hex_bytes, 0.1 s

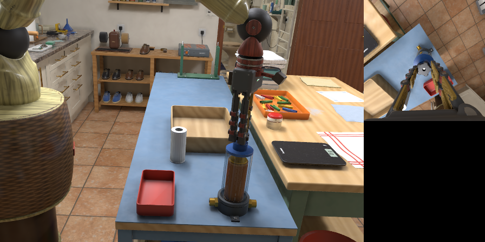R 179 353 817, 1 100 0, -53 0 -85, 39. Base. Camera 597, 2 37 93, 100 -5 0

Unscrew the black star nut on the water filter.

800800800800800800982800800800
